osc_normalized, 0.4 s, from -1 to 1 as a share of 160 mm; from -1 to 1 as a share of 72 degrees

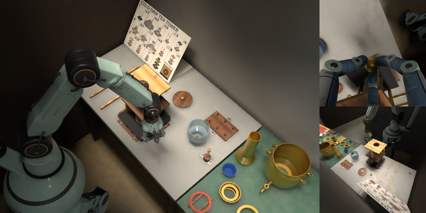R 290 -334 907, 1 -1 -100, -15 99 -1, 20, tips 0 -19 146, 15 9 146, -15 9 145. Base. Camera -377 -677 2256, 51 24 -83, 43 -90 1

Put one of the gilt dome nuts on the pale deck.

[0.176, 0.041, 0.630, 0.005, 0.003, 0.135, 0.94, 0.000, 0.000, 0.000, 0.000, 0.000, 0.000, 0.000, 0.000, 0.000, 0.000, 0.000, 0.000]
